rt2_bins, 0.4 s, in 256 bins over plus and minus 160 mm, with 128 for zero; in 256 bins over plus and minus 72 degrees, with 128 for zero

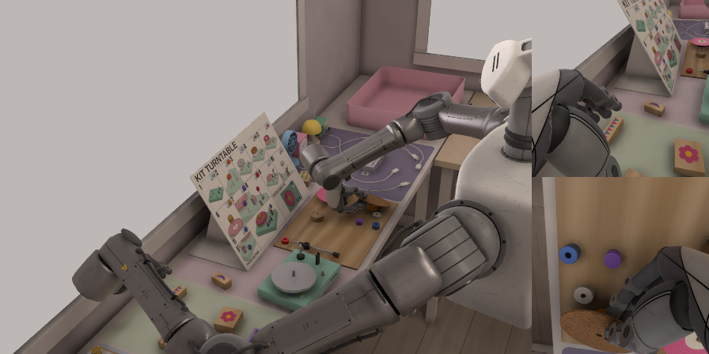R 583 -399 54, -35 -87 -36, 14 33 -93, 3, tips 17 42 134, 26 60 136, 7 62 135, -11 43 72. L 676 313 166, -29 -42 -86, -74 67 -7, 104, tips 9 10 133, 25 -112 135, 7 -113 135, -11 -113 131. Base. Camera -202 1037 1114, 53 -67 -51, -80 -60 -5

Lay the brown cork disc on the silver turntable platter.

0 128 130 140 128 128 129 255 128 132 127 127 126 127 128 127 128 128 128 128 128 128 128 128 128 128 0 128 128 128 128 128 128 128 128 128 128 128 128 128 128 128
